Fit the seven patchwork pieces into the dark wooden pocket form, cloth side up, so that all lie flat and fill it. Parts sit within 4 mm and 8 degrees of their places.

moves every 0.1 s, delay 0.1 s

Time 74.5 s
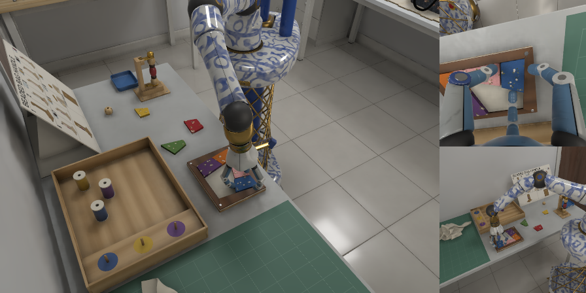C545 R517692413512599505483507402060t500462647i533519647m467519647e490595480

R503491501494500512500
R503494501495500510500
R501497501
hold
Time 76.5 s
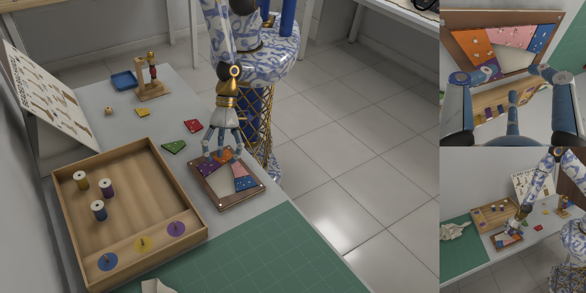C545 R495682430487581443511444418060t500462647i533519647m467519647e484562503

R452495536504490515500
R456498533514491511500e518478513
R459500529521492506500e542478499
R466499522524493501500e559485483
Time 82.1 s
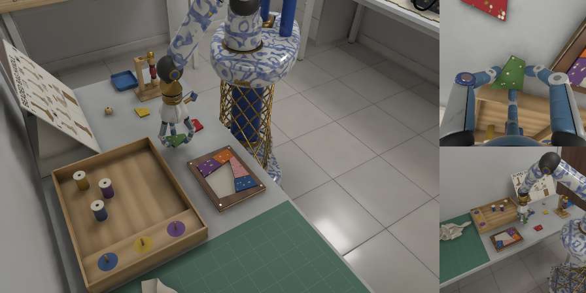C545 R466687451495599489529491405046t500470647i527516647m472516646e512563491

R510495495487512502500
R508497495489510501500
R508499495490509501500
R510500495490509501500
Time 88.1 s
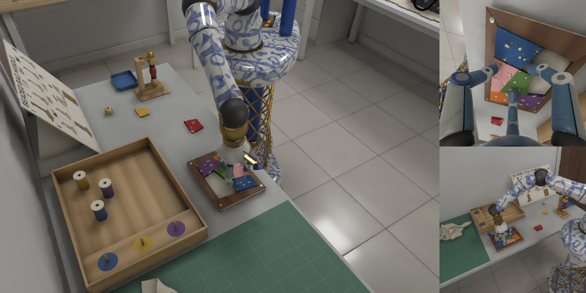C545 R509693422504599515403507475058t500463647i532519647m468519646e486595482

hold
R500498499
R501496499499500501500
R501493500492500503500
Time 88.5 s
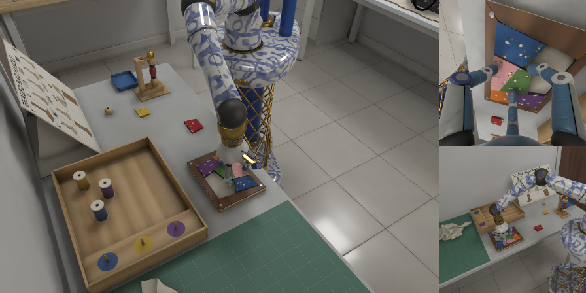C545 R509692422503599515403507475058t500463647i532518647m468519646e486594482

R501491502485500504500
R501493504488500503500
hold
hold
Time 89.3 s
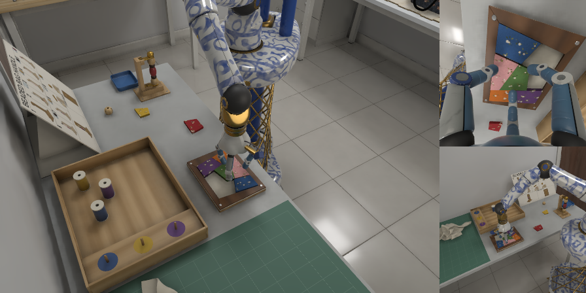C545 R507689423498600496403497475058t500463647i532519647m468519646e482580490

R466494517474503505500e505452531
R471495518476502505500e521456522
R479497516483501504500e528469510
R482500515489501504500e503488510
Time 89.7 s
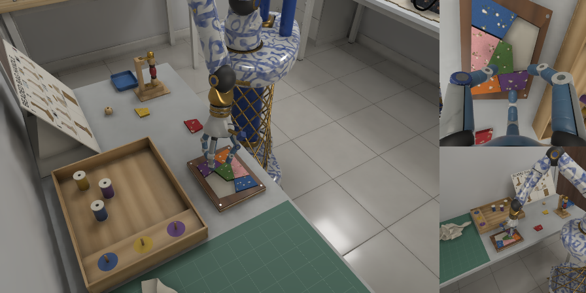C545 R495687429491593464403483481058t500463647i532519647m468519646e488564499

R483501514490501504500e459510520
R481500511487502504500e430529530
R471497514484503507500e419543543
R457495523481504511500e420553557
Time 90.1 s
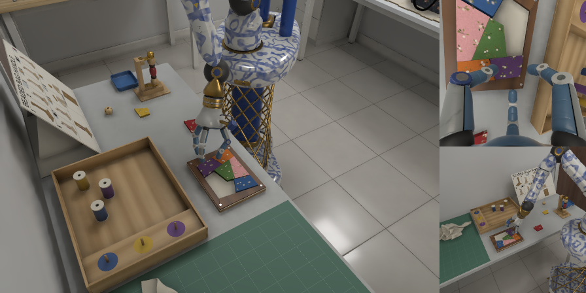C545 R487687435485585450404475487058t500463647i532519647m468519646e465573511

R448493531484506512500e433552565
R448493534492507510500e453540565
R450496538499507509500e467532565
R451497543503507508500e476529567
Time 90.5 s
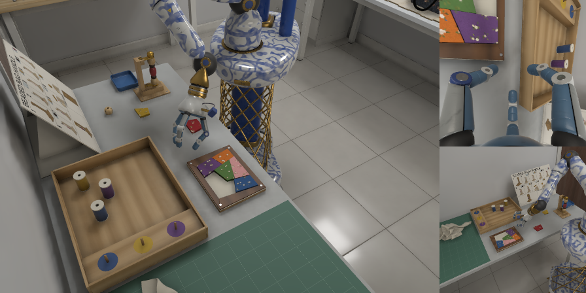C545 R466685448468573439409460499058t500463647i532519647m468519646e444589538

R453497547506507506500e486520565
R457497548509507504500e498497553
R460498550515506498500
R462498552522506491500
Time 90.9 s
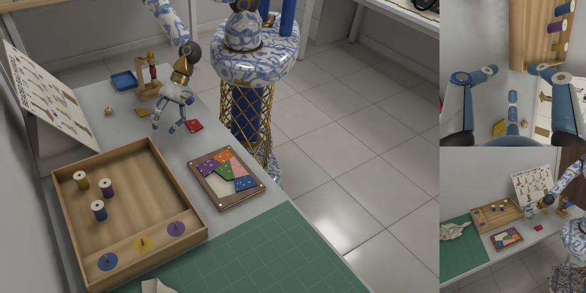C545 R447684468459577451411454503058t500463647i532519647m468519646e443588560

R467498549525505484500
R471497542524505480500
R474496534521504479500
R477498530518503479500
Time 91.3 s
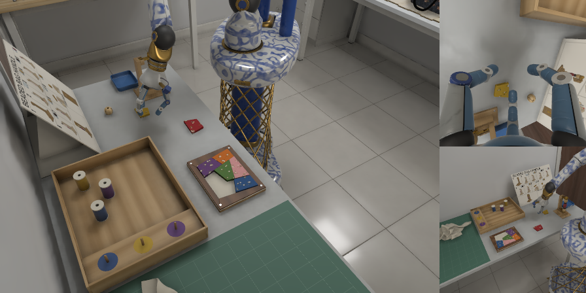C545 R434684489476595482403475497058t500463647i532519647m468519646e452570561

R482501527514502480500
R489503520509502486500
R494504512505501493500
hold
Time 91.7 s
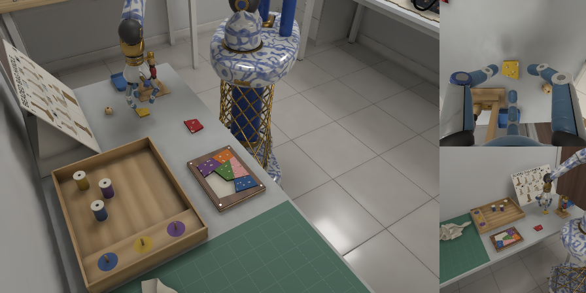C545 R428684500499600499400499498058t500463647i532519647m468519646e449576565

R499501501
hold
hold
R500507500
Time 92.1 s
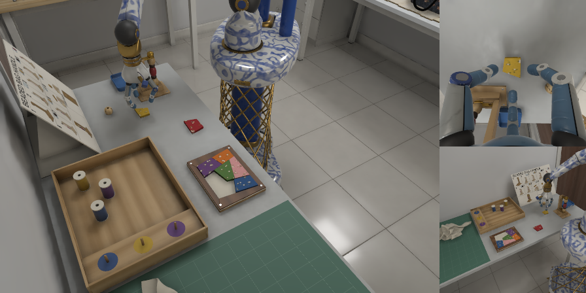C545 R428685501500600500400500498058t500463647i532519647m468519646e448576564

R500516501500501499500e494511500
R500522501e492516499
R499523501e492515498
R500520501
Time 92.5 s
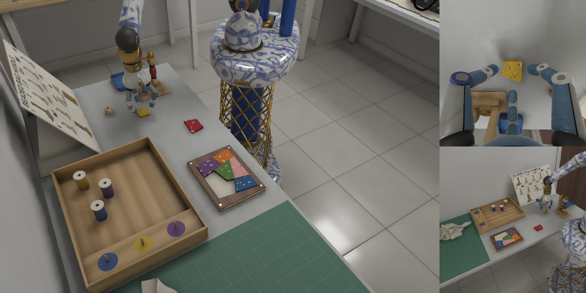C545 R428693501501600500400501499058t500463647i532519647m468519646e445582564

R500516501
R501510500
R500506500
hold
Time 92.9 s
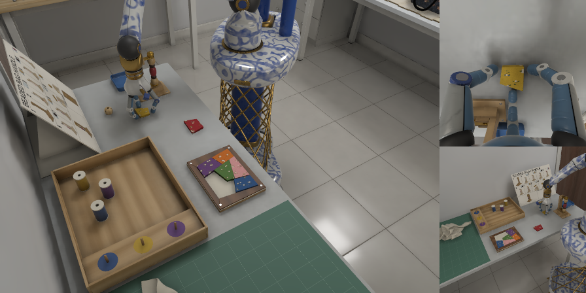C545 R428698501501600500400501499058t500463647i532518647m468519646e444585562

R500501500
hold
Rm500500501
Rt500503500i498499500m502499501
R500500500t500509500i493496500m507496501
Rt500513500i490494500m510494500
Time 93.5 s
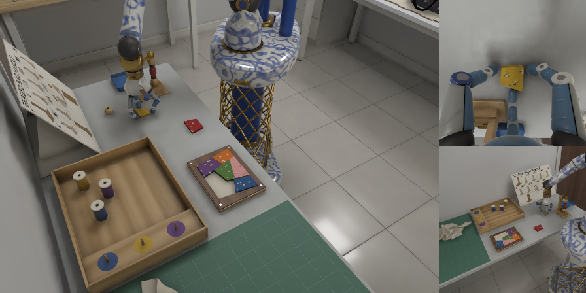C545 R428698502500600500400500499053t500467647i530517647m469518647e444585562

R501500500t500513500i490494500m511494500
Rt500501500i501500500m508495500
R500500500t500504498i495497498m504497498
Ri494496497
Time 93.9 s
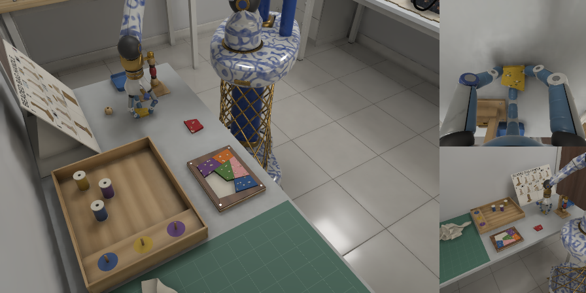C545 R428698502500600500400500499044t500472648i528516647m475515648e444584562

Rm502499498
Ri495496498
Rm503499499
hold
R500497500
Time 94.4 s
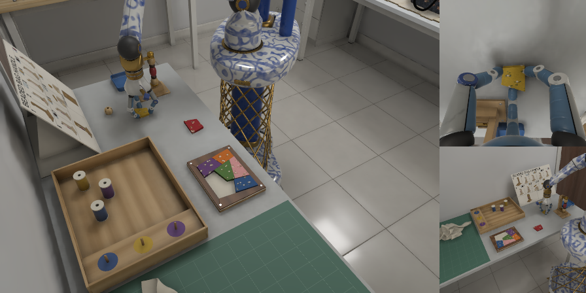C545 R428698501501600500400501499043t500472647i527516647m474515647e444585562

R500494500
R500490500
R500487500
R500488500
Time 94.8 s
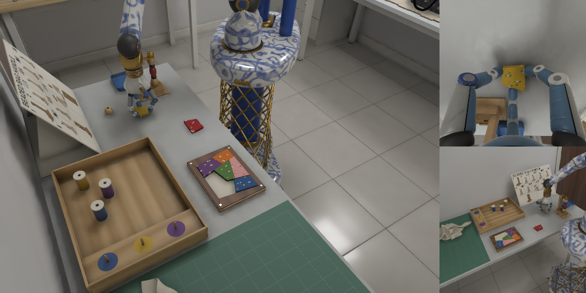C545 R428695501500600500400500499043t500472647i527516647m474515647e445583563

R500490500
R500494500
hold
hold
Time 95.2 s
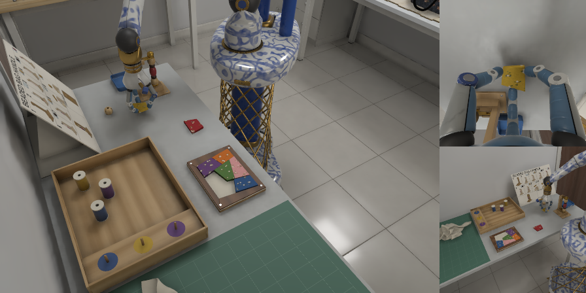C545 R428691501500600500400500499043t500472647i527516647m474515647e446580563

R502496497499496501500e501500503
R506491493498490503500e503495503
R510489488496482508500e507487499
R515491484494476513500i496495498m502500499e510481495
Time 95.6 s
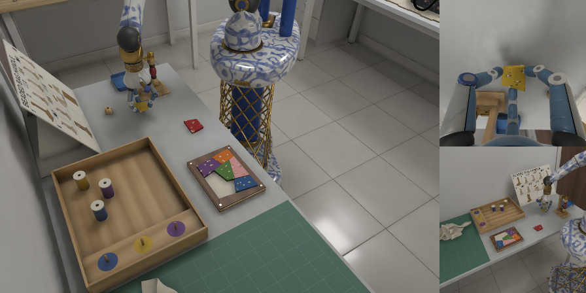C545 R429689499497600498401497489043t500472647i527516647m474515647e448578564

R519493480493473518500e512478490
R521494477492472520500e511479487
R523496476492471520500e507488487
R524497475493471520500e499501491
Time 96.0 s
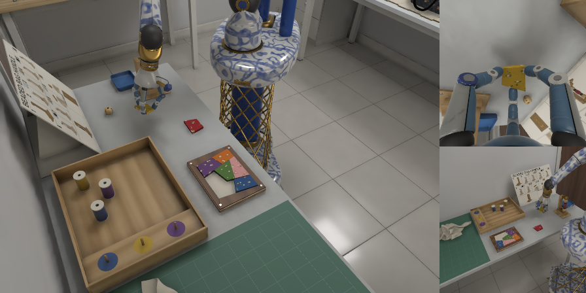C545 R436686490475595483417470453043t500472647i527516647m474516646e452570559

R524497472493471521500
R523497470493471520500
R523497467495471520500
R522498465497471519500
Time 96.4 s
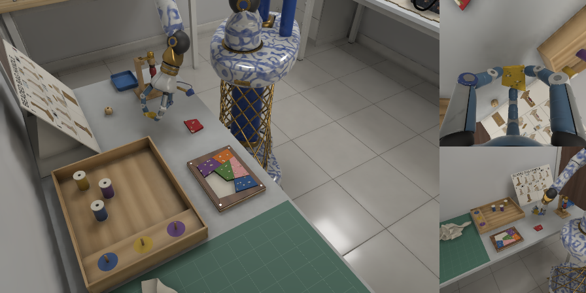C545 R446685478461583461455446429043t500472647i527515647m475516646e448576554

R525499464500470518500
R527499466504470516500
R530499467506470516500
R531499468506470516500
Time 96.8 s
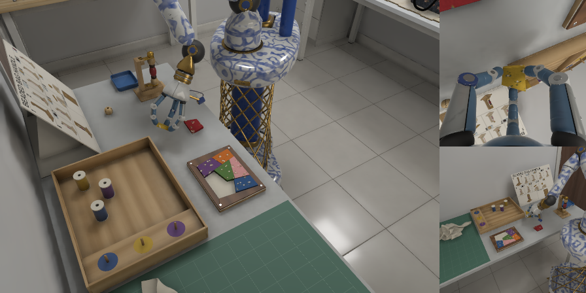C545 R457684462462575445505443418043t500472647i527515647m475516646e449578539

R530499468507471515500
R529499467508471516500
R527499466510471515500
R526499466514471513500
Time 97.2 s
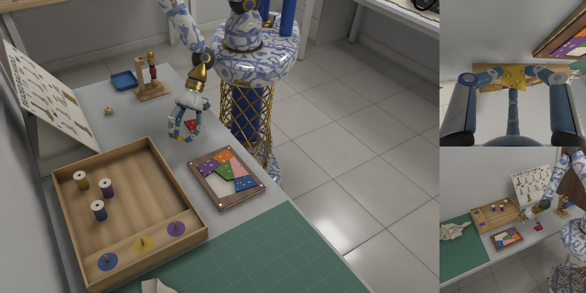C545 R470684448470573439551458425043t500472647i527515647m475516646e457574523

R525500467519472511500
R524500470521474509500
R519498476518480506500
R512498483515486504500t500504498m502498500
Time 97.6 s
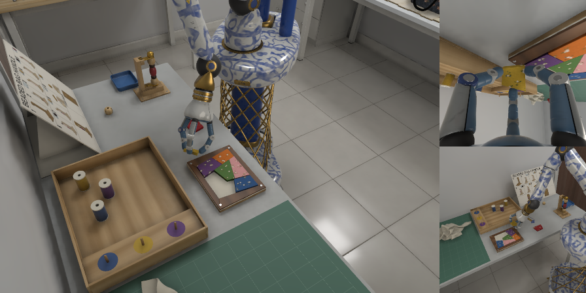C545 R480684435480584450582486444043t500472647i527515647m474516646e479563506

R508499488513489503500e549488477
R508498487511490503500e532496484
R509499485512489503500e504508490
R511501483518485503500e476524491
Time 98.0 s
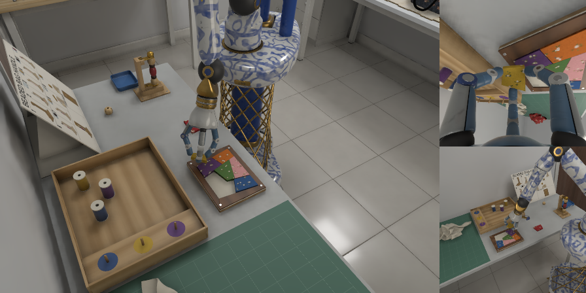C545 R484684430483590461589497455043t500472646i527515647m474515647e492560500

R514503482523481502500
R516504480526478501500
R517505478528477500500
R515506480525477499500
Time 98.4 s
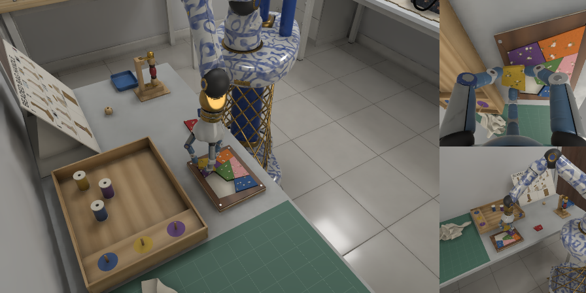C545 R490685421487599491598511485043t500472646i527515647m474515647e484580490

R511507485520479498500
R507507491512485499500
R505508494505491500500
R502506497
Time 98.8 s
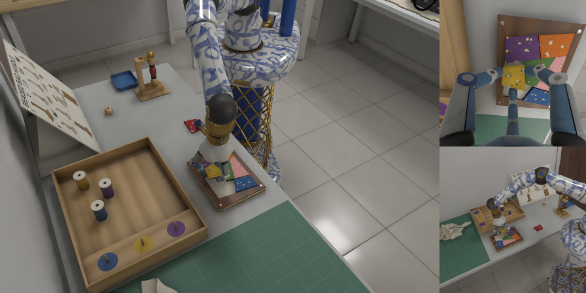C545 R495688416489599513599509514043t500472646i527515647m474515647e489594481

R500502499
hold
hold
hold
R500503501
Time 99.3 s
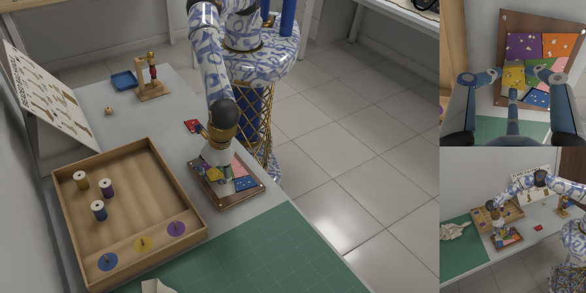C545 R495689416489599513598509516043t500472646i527515647m474515647e489594480

R500507502499501499500
R500509502
R500508501500501500500
R500506500
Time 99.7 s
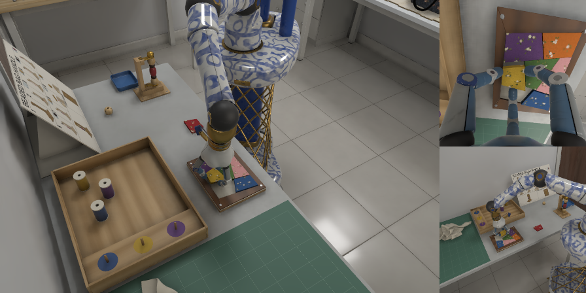C545 R495691416490599512599508515043t500472646i527515647m474515647e488595481

R500503500
hold
hold
hold
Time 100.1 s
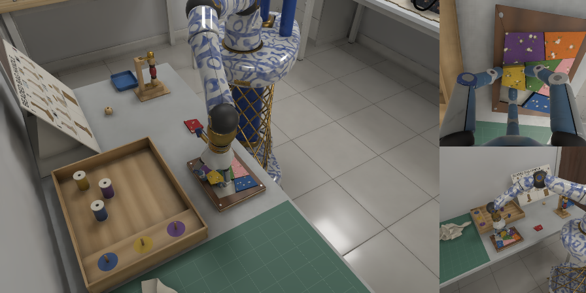C545 R495693416489599513599509514043t500472646i527515646m474515647e489596480

Rt500502500i497498500m501500500
Rt500501500i499500500m501500500
Rt500499500i501500500m499500500
Rt500498500i502501500m498501500
Rt500498500i502501500m497501500
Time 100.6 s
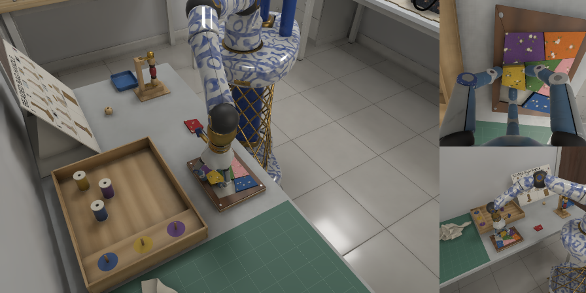C545 R495693416489599513599509514046t500470647i529516647m474516647e489596480

Rt500497500i503501500m497502500
Rt500495500i505503500m497502500
hold
Ri502501500m498501500
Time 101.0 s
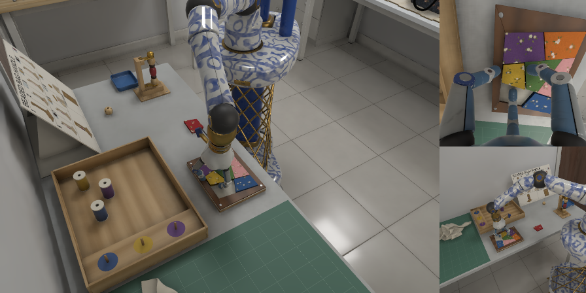C545 R495693416489599513599509514054t500466647i532518647m470517647e489596480

Ri499499500
R499500501i498499500
R498500504499500499500
R497500506
R497499506i499500500
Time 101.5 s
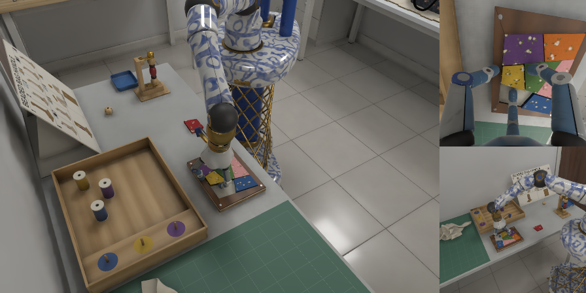C545 R494693418490599512599508514055t500465647i531518647m469518647e487595481

R498500504
R499500502
R500499500
R500497499
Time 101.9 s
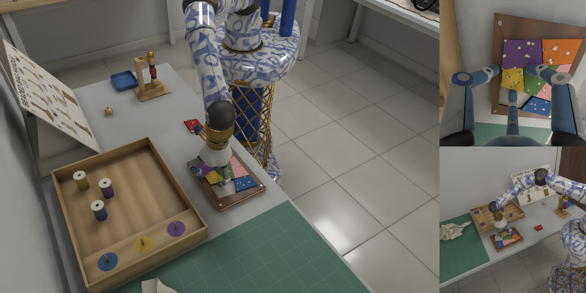C545 R494693418490599512599508514055t500465647i531518647m468518647e487594482

R500494500496500497500
R498492502490500491500
R497492503489500490500
hold
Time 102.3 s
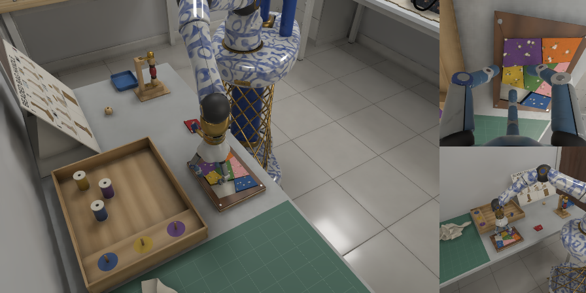C545 R493690419499600501599501514055t500465647i530518647m469518647e480589487

R501498500498500498500
hold
hold
R498494503496501501500t500495500i505502500m496502500
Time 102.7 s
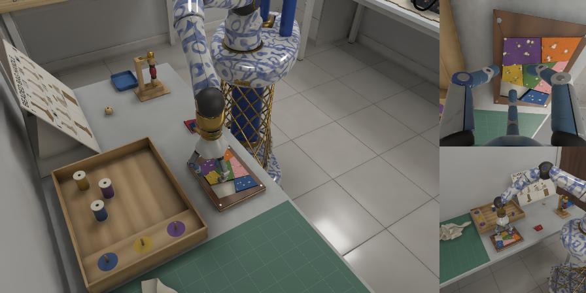C545 R494690419501600500599499514055t500465647i530518647m469518647e479588488

R498489508492501502500t500493500i506503500m495503500
R496487516483501504500e495461526
R495490520477502506500e506450530
R497493519480501505500
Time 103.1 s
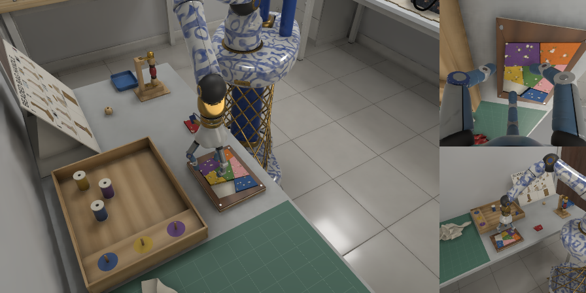C545 R492685424494597477599509511067t500458647i536521647m464521647e479573498

R499496513486501503500
R498498509490501502500
R497498510491501502500e524482502
R498498511491501502500
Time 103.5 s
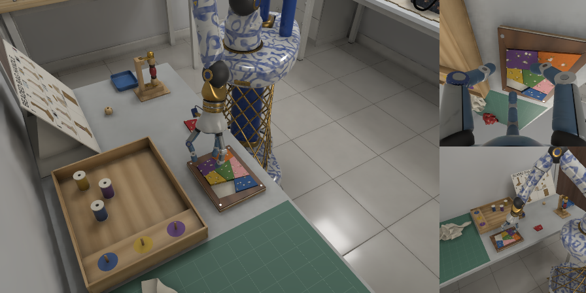C545 R491684427490592462599514508068t500458647i536521647m464521647e487564500

R499501513492500502500
R498501515491501503500
R492498525484502506500
R490493536479503507500
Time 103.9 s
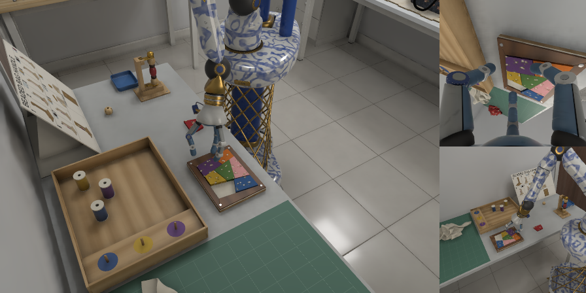C545 R489684434486585450598519505068t500458647i536521647m464521647e484562504

R487489543487504504500
R483491550503504500500e498479531
R483496554518504497500
R486498554526504494500
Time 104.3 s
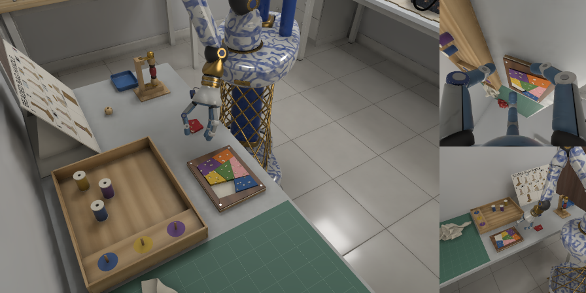C545 R483681456480583448597523499068t500458647i536521647m464521647e474557520

R491498538522503493500e555465501
R495497519514502494500e547479492
R497501512511501496500e545488483
R497501510509501497500e550493476
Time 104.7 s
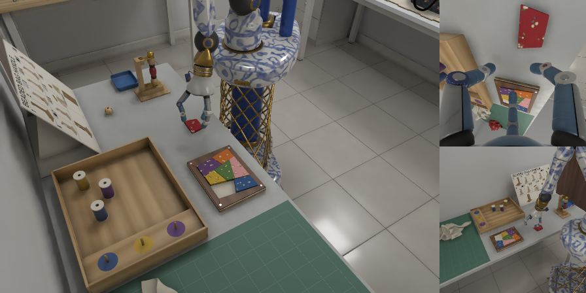C545 R480681469486595470599514500068t500458647i536521647m464521647e492547518

R497501509508501497500e557498470
R496499508508501497500e563504469
R495496504507501498500e552507475
R495498508509501498500e535509481
